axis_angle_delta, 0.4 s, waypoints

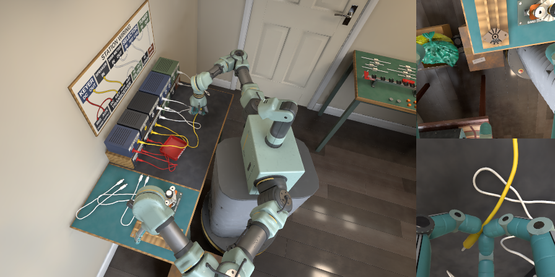R 299 -409 88, 3 -2 -100, 89 -46 3, 4, tips 0 -14 132, 4 3 132, -9 6 131. L 458 281 310, 0 0 -100, 0 -100 0, 142, tips 0 82 147, 71 -41 147, -71 -41 147. Base. Camera 352 508 1190, -8 -55 -83, -100 6 5

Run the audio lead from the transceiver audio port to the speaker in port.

right position: 7.1 7.4 1.7; rotation: -0.10 -0.08 0.99 39.2; gripper: 0.0; thumb: 0.0 0.3 -0.2; index: -0.4 -0.4 -0.4; middle: 0.3 -0.3 -0.2
left position: 0.0 0.0 0.0; rotation: -0.85 -0.51 0.08 0.1
base: 0.0 0.0 0.0
